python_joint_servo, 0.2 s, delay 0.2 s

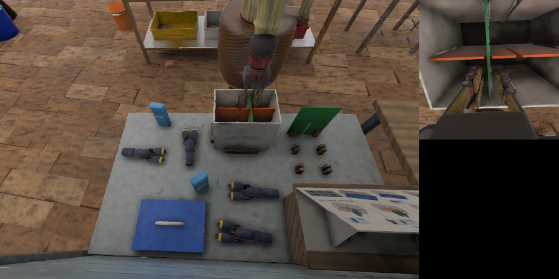R joints -11 8 48 112 1 12 -7, 390 74 167, -1 0 -100, 29 -96 0, 26. Torso joints 356. Base. Camera 951 101 821, -44 -18 -88, -32 95 -4
arm.servo_j([-0.197, 0.133, 0.836, 1.962, 0.024, 0.212, -0.121])
arm.gripper.move(0.026)
torso.move(0.356)
base.move(0.000, 0.000, 0.000)

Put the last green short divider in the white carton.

arm.servo_j([-0.206, 0.046, 0.778, 2.016, 0.014, 0.304, -0.120])
